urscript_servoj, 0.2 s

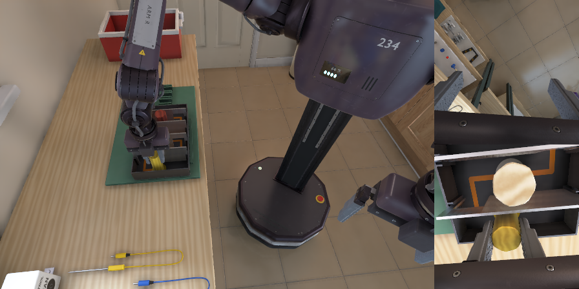R joints -48 127 21 102 -53 17 92, 460 -385 900, 0 0 -100, -61 79 0, 31. L joints 139 32 -122 108 -75 37 159, 451 148 1107, 0 0 -100, 0 100 0, 110. Torso joints 728. Base. Camera 690 -22 1500, -50 -31 -80, -54 84 1
servoj([-0.8346, 2.2249, 0.3604, 1.7779, -0.9166, 0.2962, 1.6110]) # right
rq_move(183) # right
servoj([2.4310, 0.5596, -2.1239, 1.8865, -1.3158, 0.6543, 2.7796]) # left
rq_move(0) # left
set_torso([0.728])
set_base([0.000, 0.000, 0.0000])

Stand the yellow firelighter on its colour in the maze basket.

servoj([-0.8392, 2.2256, 0.3605, 1.7737, -0.9139, 0.2980, 1.6092]) # right
rq_move(148) # right
servoj([2.4303, 0.5584, -2.1242, 1.8849, -1.3157, 0.6547, 2.7791]) # left
set_base([0.000, 0.000, 0.0001])
